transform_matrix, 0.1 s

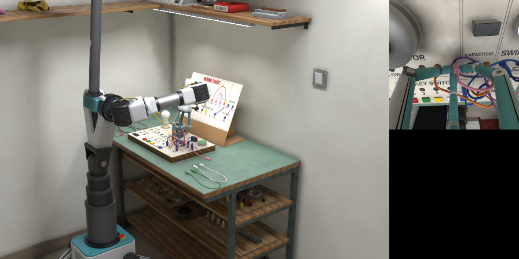R 512 -12 889, -28 2 -96, -53 -83 14, 4, tips 0 -7 198, 10 10 199, -4 1 198. Base. Camera -1108 -2290 1935, 57 75 -34, 79 -61 0
matrix: 0.798 -0.532 -0.283 0.512 -0.551 -0.834 0.015 -0.012 -0.244 0.144 -0.959 0.889; gripper: 0.004; thumb: 0.000 -0.007 0.198; index: 0.010 0.010 0.199; middle: -0.004 0.001 0.198
base: 0.000 0.000 0.000

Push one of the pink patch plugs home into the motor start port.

matrix: 0.797 -0.533 -0.283 0.512 -0.552 -0.834 0.016 0.002 -0.244 0.143 -0.959 0.888; thumb: 0.000 0.005 0.194; index: -0.006 -0.003 0.192; middle: 0.011 -0.006 0.191
